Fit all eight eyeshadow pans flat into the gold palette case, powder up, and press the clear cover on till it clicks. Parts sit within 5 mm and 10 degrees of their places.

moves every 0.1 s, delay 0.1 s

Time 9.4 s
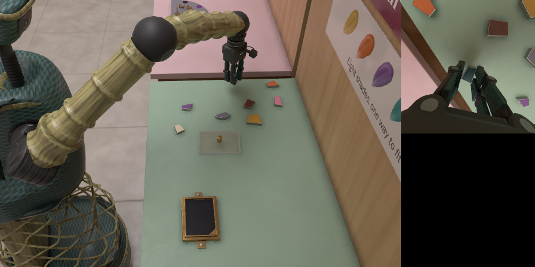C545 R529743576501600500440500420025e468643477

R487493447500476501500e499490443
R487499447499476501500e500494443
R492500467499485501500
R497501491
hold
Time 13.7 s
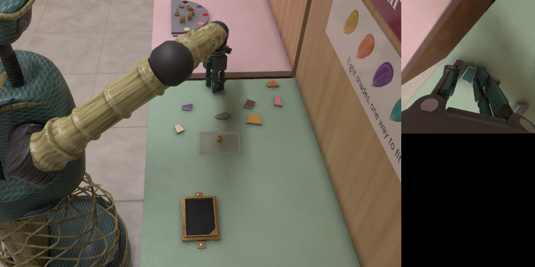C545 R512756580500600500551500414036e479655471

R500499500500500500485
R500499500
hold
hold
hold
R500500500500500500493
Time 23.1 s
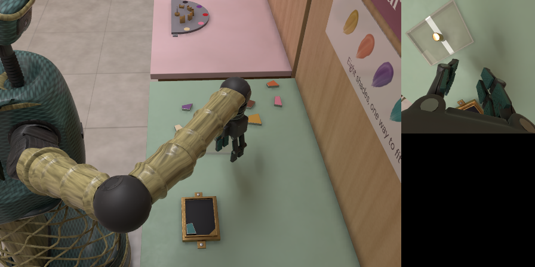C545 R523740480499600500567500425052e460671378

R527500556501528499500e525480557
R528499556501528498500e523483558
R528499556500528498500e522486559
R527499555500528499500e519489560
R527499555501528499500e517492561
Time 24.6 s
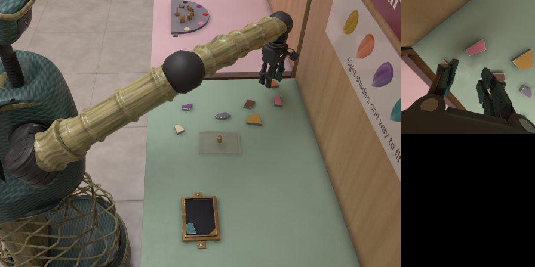C545 R566742573499600500425499433052e486670483

R512518521500511499500
R507513509501506499500
R503508502
R501503498
hold
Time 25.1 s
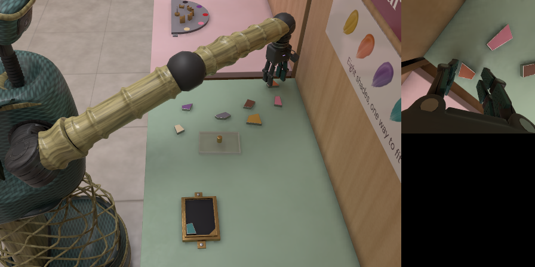C545 R571750584500600500414500449052e487680497

hold
R500499500
hold
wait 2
R499500499
hold
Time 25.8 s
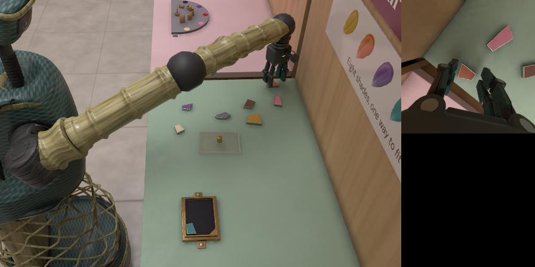C545 R571750583500600501414500449052e487680497

hold
hold
hold
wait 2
R500504500
R500509500
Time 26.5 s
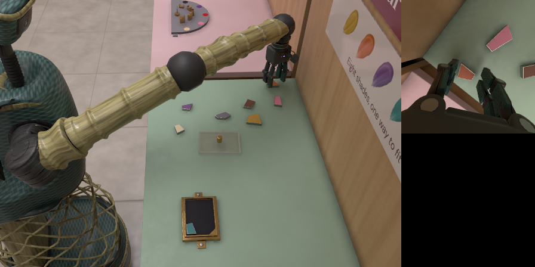C545 R571751583500600501414500449052e487680497

R500510500500501500500
R500509500
R500507500
R500506500
hold
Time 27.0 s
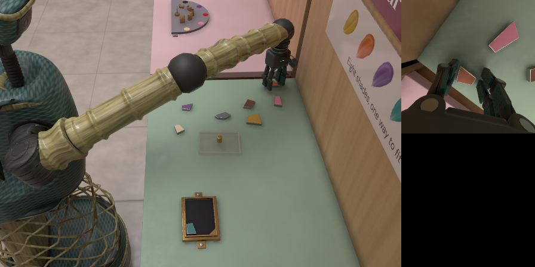C545 R571756583500600501414500449052e488681497

hold
hold
R500500500500500500485
hold
hold
hold
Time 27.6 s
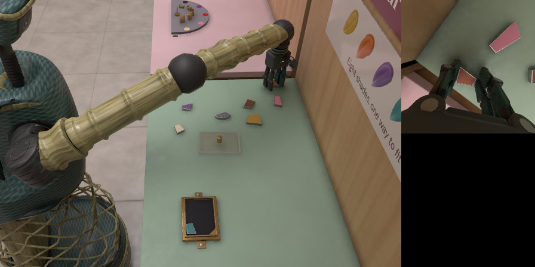C545 R571756583500600501414500449041e488681497

hold
R500500500499500500493
R500500500499500500504
R500500500500500500500
hold
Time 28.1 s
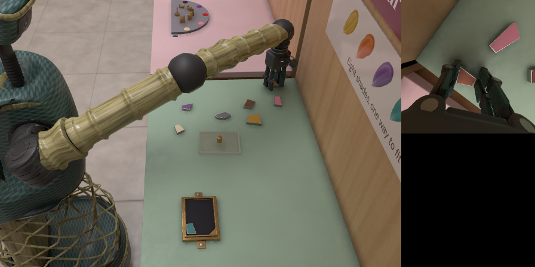C545 R571756583500600500414500449041e488682497

hold
hold
R499495500
R499488500
R498478497
R497471493500498500500e497486490
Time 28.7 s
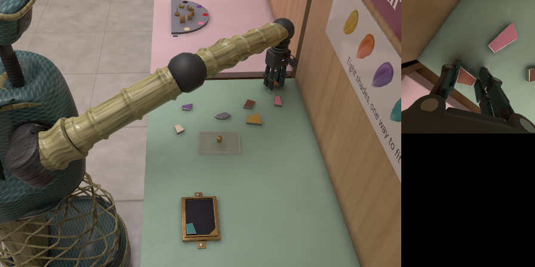C545 R571753583500600500414500449041e487679497

R493470482500496500500e497479477
R488475472500494500500e496472465
R483483460500491501500
R479492452500489501500
R477499447500488501500e493473438
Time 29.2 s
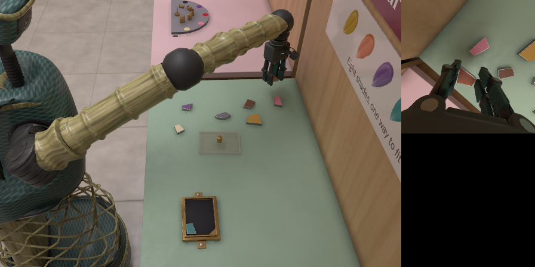C545 R565740568501600500420501440041e484664475

R476500444500488501500e493479437
R476500444499488501500e491483439
R476500445499488501500e489487441
R476500445500488501500e487490442
R476501445500488501500e486493443
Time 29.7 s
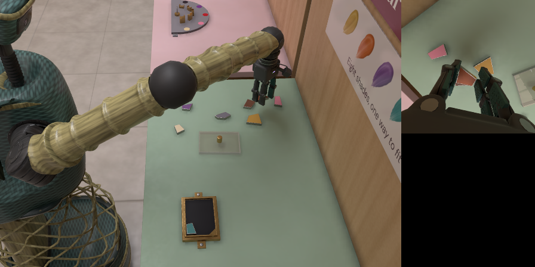C545 R553740541501600500435501424041e480655447

R476500445499487501500e485496443
R477500446499487501500e483499445
R477501445499488501500e481502445
R476501445499488501500e480505445
R476500445499488502500e478507445
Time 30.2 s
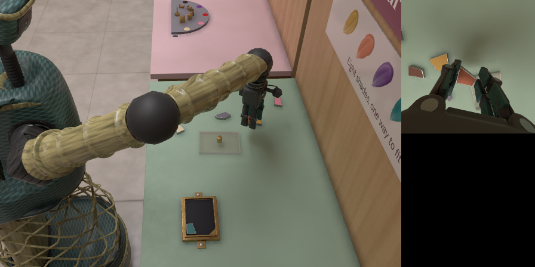C545 R541740510501600501455501411041e471653415

R477500445499488501500e476510445
R477500445500487501500e474514446
R476501445499487501500e472517447
R476501444499488501500e470521447
R477500445499488501500e469523449
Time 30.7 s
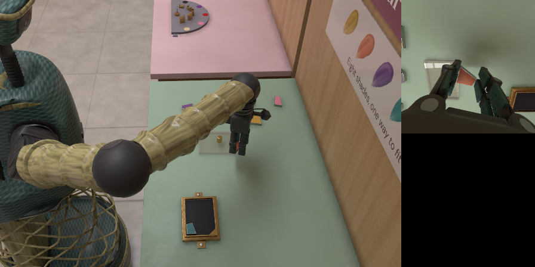C545 R528740480501600501477501403041e457660384

R477500445499487501500e468528450
R477500446499488501500e467532452
R477500445499488501500e466537454
R476500445499488501500e466543456
R476501445499488501500e466550458
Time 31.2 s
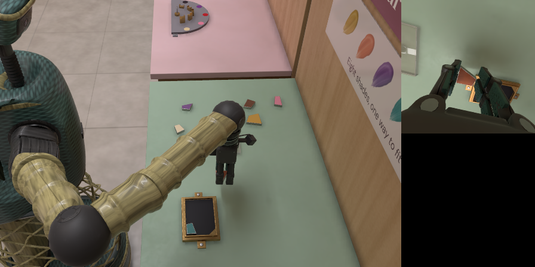C545 R516740449501600501500501400041e438677356

R477502446499488501500e467555462
R479505450498488501500e472558469
R482509456498490501500
R487514468499493501500
R491516479499495501500e490541490
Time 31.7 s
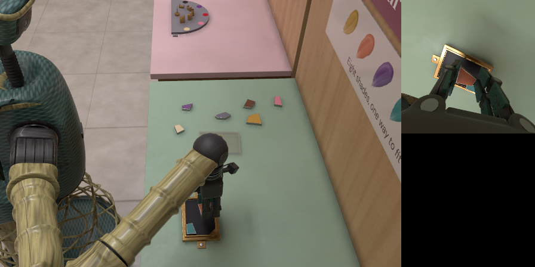C545 R504742421501600501522501403041e422709336

R495513489e497526496
R499508496
R500503500499500500500
hold
hold
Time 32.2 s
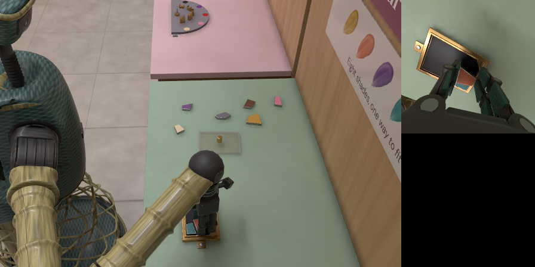C545 R501748415500600500527500404041e419722333

hold
hold
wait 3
R500499501
hold
hold
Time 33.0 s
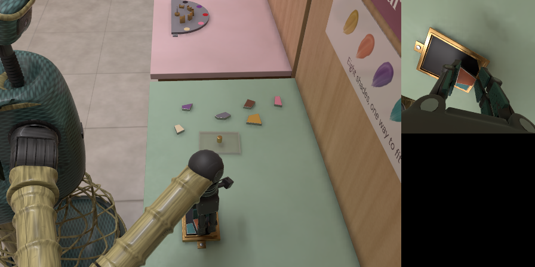C545 R501748415500600500527500404041e419721333

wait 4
R500501501
R500503500
R499504500
R499505501
R500504501
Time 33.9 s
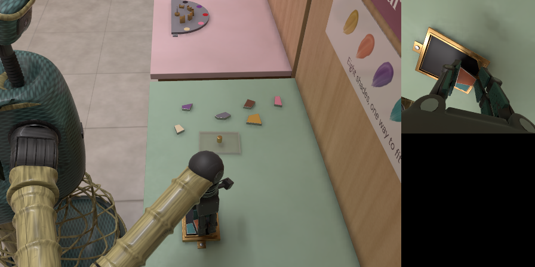C545 R501749415500600500527500404041e419722333

R500503500e502506500
R498502499
R496502499
hold
hold
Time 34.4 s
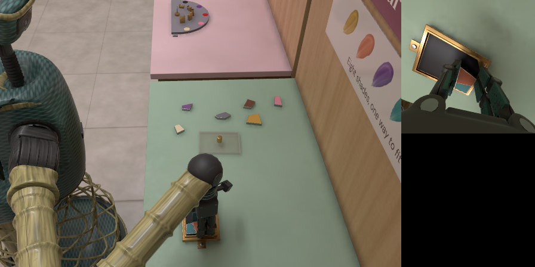C545 R501751415500600500527500404041e418725332

hold
hold
R499499500500500500524
hold
hold
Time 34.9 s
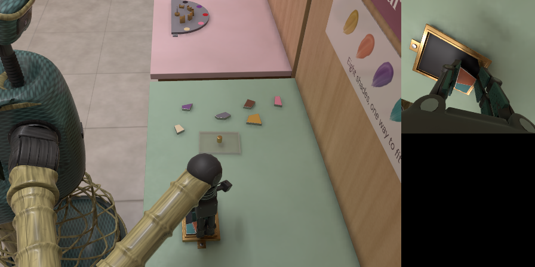C545 R501751415500600500527500404044e418725332

hold
hold
hold
R500495501
R500489501
R501481503500501500500
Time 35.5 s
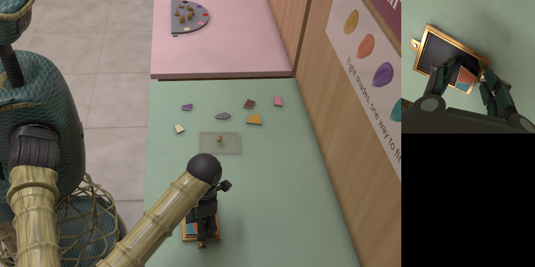C545 R501749415500600500527500404065e419724333

R503477508500503500500
R506481518500507500500
R510487528500511500500
R516494539500516500500
R519498548500520500500e531453524
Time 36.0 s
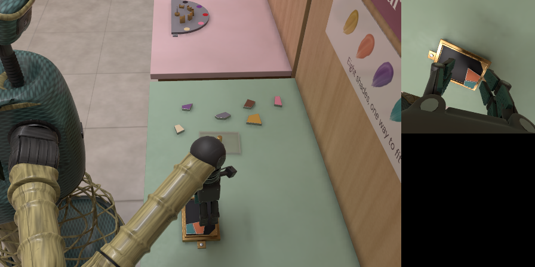C545 R504740424500600500513500401065e427707338

R520499552500522500500e534453530
R521500554500523500500e535454534
R522499555501523499500e535456538
R522499556501523499500e534460540
R521499555501523499500e533464543
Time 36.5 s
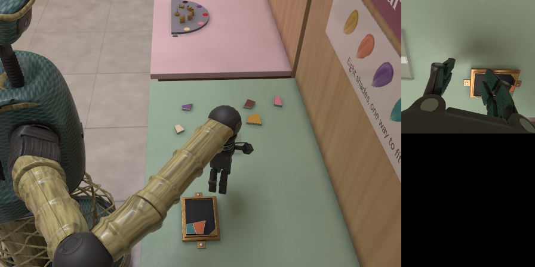C545 R514740450499600500476499403065e443686354

R521500554501523499500e532467546
R522499555501523499500e531470548
R522499554501523499500e529474550
R522500554500523499500e528478551
R522499554500523499500e526480553
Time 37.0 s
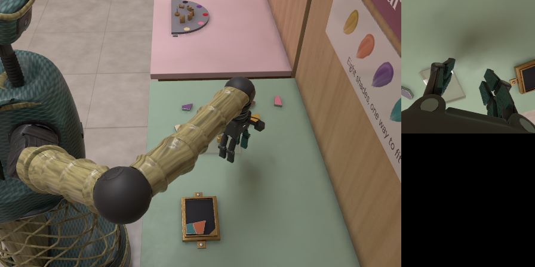C545 R526740481499600500437499423065e460667381

R522500554501523499500e523482553
R522499554501523499500e522485554
R522500554501523499500e521488556
R522503554501522499500e518492555
R520508549501521499500e517497552
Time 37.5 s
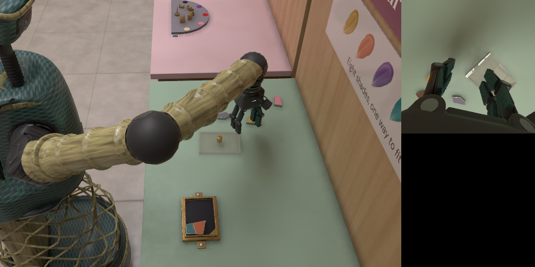C545 R539741514499600500408499461065e475657418

R517513544501519499500e515501546
R513518532500514499500e513505534
R509519521500509499500
R505514510501504499500
R501509503
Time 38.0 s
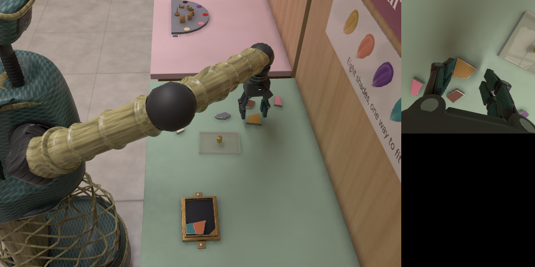C545 R546749532500600499401500487065e481659436

R500504500
hold
hold
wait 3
R499500499
hold
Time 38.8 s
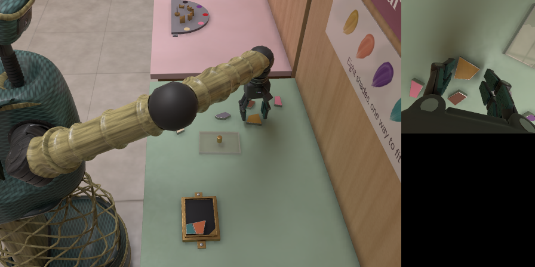C545 R546751533500600500401500487065e482660435

R500500500500501500500
hold
hold
hold
hold
hold
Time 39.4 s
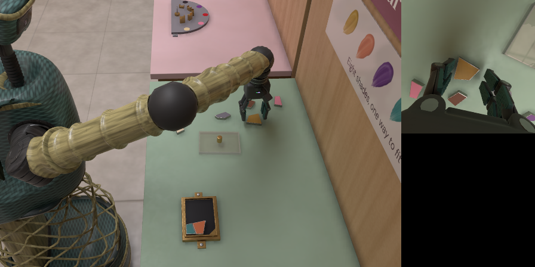C545 R546751532500600500401500488065e482659435

R500504501
R500508501
R500509501
R500508501
R500507501
